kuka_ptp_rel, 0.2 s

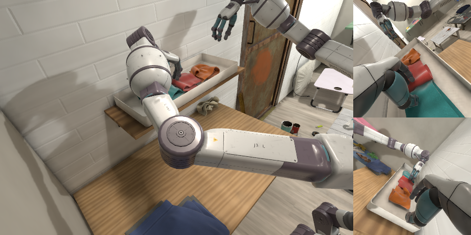R joints 125 16 -47 53 105 -95 -53, 862 -6 516, 9 22 -97, -13 97 20, 42, tips 21 27 153, 30 89 155, 5 90 155. L joints 134 55 -81 73 122 -83 -58, 811 361 417, 14 -2 -99, -20 98 -5, 44, tips 21 -26 153, 30 -90 155, 6 -90 155. Torso joints 380. Base. Camera 48 755 844, 70 -36 -61, -53 -84 -11

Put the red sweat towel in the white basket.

R: PTP_REL {A1 0.00, A2 -0.02, A3 -0.01, A4 -0.10, A5 0.00, A6 -0.01, A7 -0.07}
R: GRIP(42.5)
L: PTP_REL {A1 0.13, A2 0.09, A3 0.73, A4 -0.79, A5 0.60, A6 -0.54, A7 -0.38}
L: GRIP(44.2)
